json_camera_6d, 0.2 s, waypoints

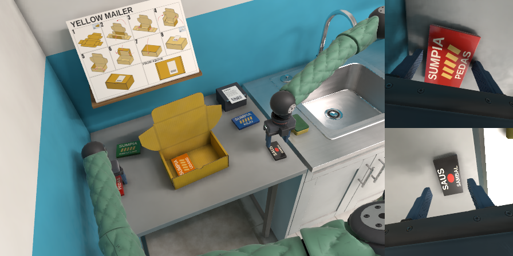R 346 55 1137, 12 69 71, 96 -27 10, 66. L -326 234 1146, 12 69 72, 95 -29 12, 92. Base. Camera 956, -12 -69 -71
{"right": {"position": [0.346, 0.055, 1.137], "rotation": [-0.262, -0.670, 0.695, 0.958, -0.268, 0.103], "gripper": 0.066}, "left": {"position": [-0.326, 0.234, 1.146], "rotation": [-0.293, -0.664, 0.688, 0.949, -0.290, 0.124], "gripper": 0.092}, "base": [0.000, 0.000, 0.000]}

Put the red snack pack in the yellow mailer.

{"right": {"position": [0.346, 0.055, 1.137], "rotation": [-0.262, -0.670, 0.695, 0.958, -0.268, 0.103], "gripper": 0.067}, "left": {"position": [-0.327, 0.234, 1.147], "rotation": [-0.306, -0.655, 0.691, 0.944, -0.301, 0.133], "gripper": 0.066}, "base": [0.000, 0.000, 0.000]}
